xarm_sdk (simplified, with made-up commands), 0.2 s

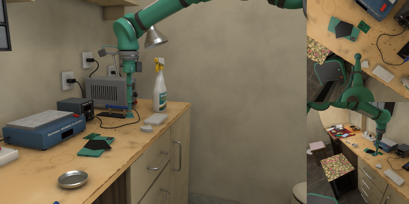R 476 -580 73, 0 0 -100, 0 -100 0, 40. Camera 756 256 326, -40 -89 -22, -91 41 0
arm.set_servo_cartesian([475.8, -579.8, 73.4, -179.9, -0.2, 0.0])
arm.set_gripper_position(850)

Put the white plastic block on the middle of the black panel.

arm.set_servo_cartesian([435.6, -595.3, 73.4, -179.9, 0.1, 0.0])
